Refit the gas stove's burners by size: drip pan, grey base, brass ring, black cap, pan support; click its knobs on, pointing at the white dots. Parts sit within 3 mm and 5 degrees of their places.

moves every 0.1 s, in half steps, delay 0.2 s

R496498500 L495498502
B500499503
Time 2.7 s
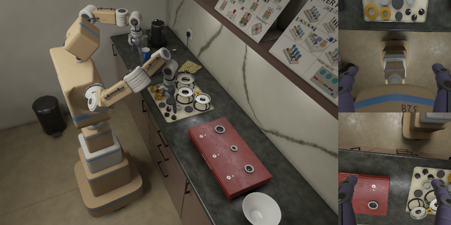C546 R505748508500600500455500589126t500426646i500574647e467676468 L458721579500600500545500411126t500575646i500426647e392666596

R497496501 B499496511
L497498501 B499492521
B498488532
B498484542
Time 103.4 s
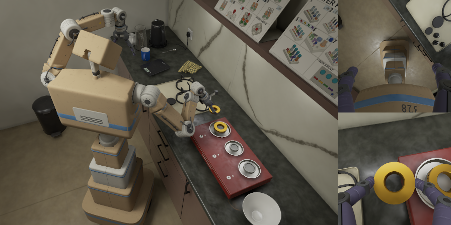C546 R585796540556582508513501401064t500459646i500540646e527780486 L434721591500600500597500476126t500575646i500426647e378666552

R550486406499522497500
R548486401498522499500
R544486404498520499500
R542486400498520499500
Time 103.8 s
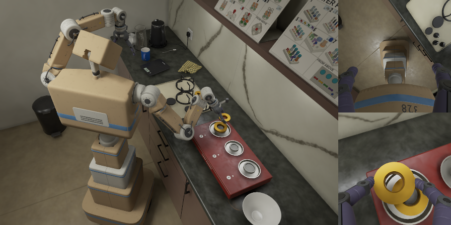C546 R596793520557582499497501400064t500459646i500540646e526780481 L434721591500600500597500476126t500575646i500426647e378666553

R538486398498520499500
R534486399498520499500
R531486399498520499500
R529486399498518499500
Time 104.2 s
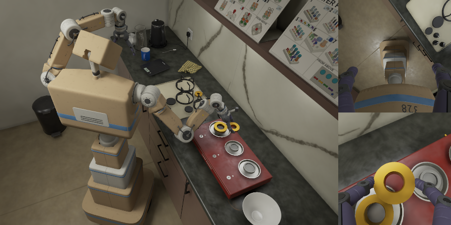C546 R605791498556582491483501401064t500459646i500540646e526780479 L434721591500600500597500476126t500575646i500426647e378666553

R527486398498518499500
R525486394498518499500
R525486394498518499500
R523492393498516499500
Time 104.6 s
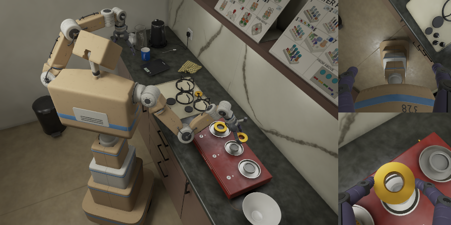C546 R612789476555582484470501405064t500459646i500540646e528777478 L434721591500600500597500476126t500575646i500426647e378666553

R522500395498516499500
R520516403498514499500
R517532415498512499500
R510546438498508499500
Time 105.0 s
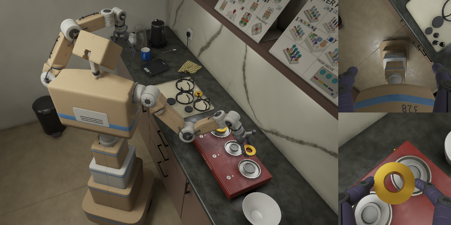C546 R618790454552582478460501408064t500459646i500540646e532774478 L434721591500600500597500476126t500575646i500426647e378666553

R505548462498504499500
R500538482
R497524496
R496510500
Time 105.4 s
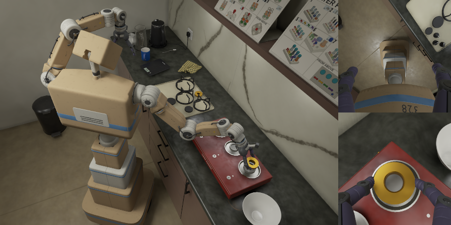C546 R620800444551582476456501410064t500459646i500540646e532774482 L434721591500600500597500476126t500575646i500426647e378666553

hold
hold
R498496499
R496500498
R495502497
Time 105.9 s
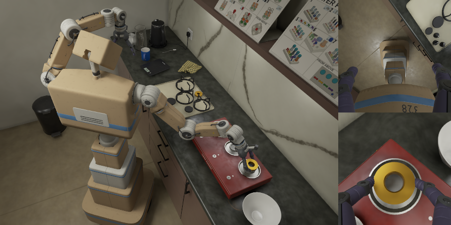C546 R619802444552582475456500410064t500459646i500540646e532775482 L434721591500600500597500476126t500575646i500426647e378666553

R494504499
R494504499
R496504498
R496506498
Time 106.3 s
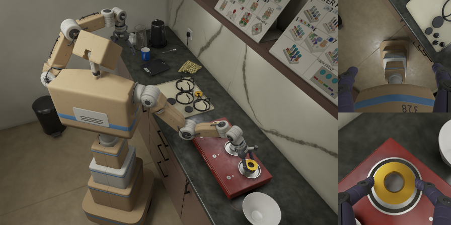C546 R619803444552582475456500410064t500459646i500540646e531776483 L434721591500600500597500476126t500575646i500426647e378666553

R496506498
R496506498t500519497i500473494
Rt500506499i500490499
Rt500499500i500501500
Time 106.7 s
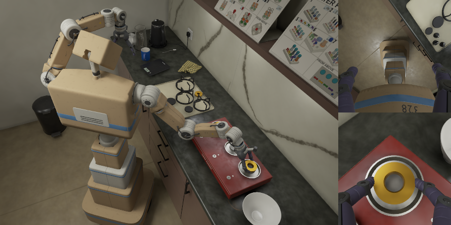C546 R619805444552582475456500410064t500459646i500540646e531776484 L434721591500600500597500476126t500575646i500426647e378666553

Rt500497500i500503500
Rt500495500i500505500
Rt500493500i500507500
Rt500495500
Rt500498500
